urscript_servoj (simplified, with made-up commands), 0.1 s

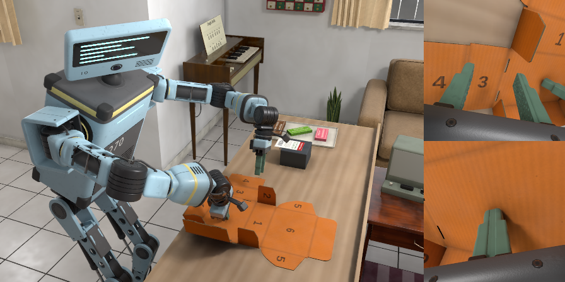R joints 114 24 -114 87 110 -46 49, 523 -40 16, -2 42 -91, 4 -91 -42, 0. L joints 97 36 -72 81 91 -80 45, 580 164 96, 3 -37 -93, 4 -93 37, 50. Torso joints 444. Base. Camera 942 -1133 935, -35 81 -47, 92 38 -2
right: servoj([1.9870, 0.4178, -1.9975, 1.5126, 1.9282, -0.7986, 0.8608])
right: rq_move(255)
left: servoj([1.6883, 0.6320, -1.2607, 1.4163, 1.5965, -1.4043, 0.7791])
left: rq_move(138)
set_torso([0.444])
set_base([0.000, 0.000, 0.0000])

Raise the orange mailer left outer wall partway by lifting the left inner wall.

right: servoj([1.9750, 0.4105, -2.0011, 1.5016, 1.9268, -0.7961, 0.8542])
left: servoj([1.6779, 0.7210, -1.3062, 1.5510, 1.5213, -1.4524, 0.8399])
left: rq_move(124)
set_base([0.000, 0.000, 0.0001])
